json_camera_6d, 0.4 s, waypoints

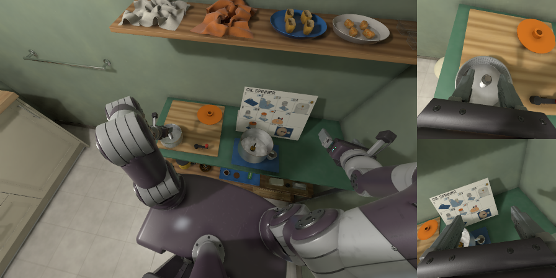R 454 -2 546, 33 -46 83, 92 35 -17, 94. L -253 -61 940, 16 -20 97, 97 20 -12, 48. Base. Camera 925, 0 -49 -87
{"right": {"position": [0.454, -0.002, 0.546], "rotation": [0.209, -0.816, -0.539, 0.922, 0.348, -0.169], "gripper": 0.094}, "left": {"position": [-0.253, -0.061, 0.940], "rotation": [0.172, -0.960, -0.223, 0.972, 0.202, -0.119], "gripper": 0.048}, "base": [0.000, 0.000, 0.000]}

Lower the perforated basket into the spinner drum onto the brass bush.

{"right": {"position": [0.454, -0.003, 0.547], "rotation": [0.209, -0.817, -0.538, 0.922, 0.348, -0.169], "gripper": 0.094}, "left": {"position": [-0.244, -0.051, 0.997], "rotation": [0.179, -0.956, -0.231, 0.970, 0.211, -0.121], "gripper": 0.048}, "base": [0.000, 0.000, 0.000]}
